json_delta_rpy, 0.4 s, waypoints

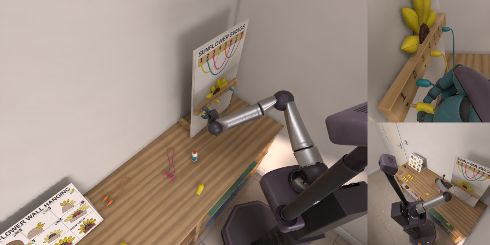R 588 338 1075, 61 39 -69, 54 -84 0, 4, tips 16 34 125, 15 61 126, 7 44 68, -10 42 60, -21 40 54. Base. Camera -227 632 2096, 60 -12 -79, -20 -98 -1

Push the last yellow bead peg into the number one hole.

{"arm": {"position": {"x": 8.1, "y": 6.0, "z": 0.0}, "grip": 0.00, "thumb": {"thumb_x": 0.4, "thumb_y": 5.8, "thumb_z": -1.1}, "index": {"index_x": 0.1, "index_y": -4.4, "index_z": -1.2}, "middle": {"middle_x": -0.1, "middle_y": -0.1, "middle_z": 0.4}, "ring": {"ring_x": -0.1, "ring_y": 0.2, "ring_z": -0.2}, "little": {"little_x": 0.4, "little_y": 0.0, "little_z": -0.1}}}
